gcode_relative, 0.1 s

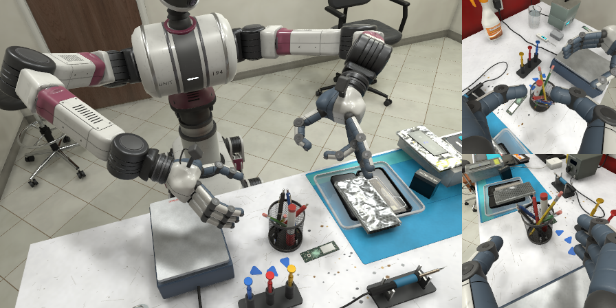R 698 -2 157, 32 82 -47, 93 -36 0, 99, tips 0 -60 145, 23 58 147, 0 57 147, -23 58 147. L 726 164 245, 49 -69 -52, -80 -60 4, 27, tips 0 23 129, 23 -102 129, 0 -22 130, -23 -101 131. Camera 1143 -87 670, -74 15 -66, 26 96 -8

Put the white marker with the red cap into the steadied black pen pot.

T1 G91 G1 X-0.4 Y-0.6 Z0.5 A0.0 B0.0 C0.0 S100.0
T2 G91 G1 X0.0 Y0.0 Z0.0 A0.0 B0.0 C0.0 S27.3
